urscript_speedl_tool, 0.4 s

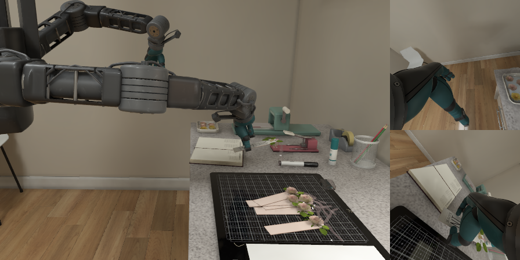R 176 373 1059, 31 95 0, 0 0 100, 18, tips 17 23 107, 17 69 108, 6 44 69, -10 41 61. L -150 198 1469, 16 99 -4, 50 -12 -86, 96, tips 15 12 123, 21 -106 124, 4 -106 125, -13 -107 122. Camera 458, 0 28 96, 100 -2 0

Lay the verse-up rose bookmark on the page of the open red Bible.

speedl(in_tool([-0.013, -0.277, 0.004, 0.10, 0.00, 0.36]), a=5) # right
rq_move(214) # right
set_thumb([0.000, 0.000, 0.000]) # right
set_index([0.000, 0.000, 0.000]) # right
set_middle([0.000, 0.000, 0.000]) # right
set_ring([0.000, 0.000, 0.000]) # right
speedl(in_tool([0.065, 0.232, 0.035, -0.04, -0.04, 0.37]), a=5) # left
rq_move(0) # left
set_thumb([0.000, 0.000, 0.000]) # left
set_index([0.000, 0.000, 0.000]) # left
set_middle([0.000, 0.000, 0.000]) # left
set_ring([0.000, 0.000, 0.000]) # left
